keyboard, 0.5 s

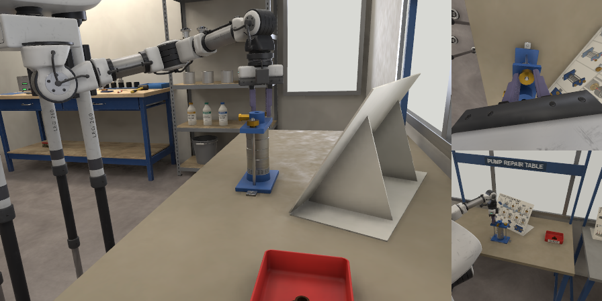R 88 141 889, 0 100 -1, 100 0 4, 28. Base. Camera 322, -1 26 96, 100 5 0

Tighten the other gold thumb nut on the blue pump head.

> e60 x9
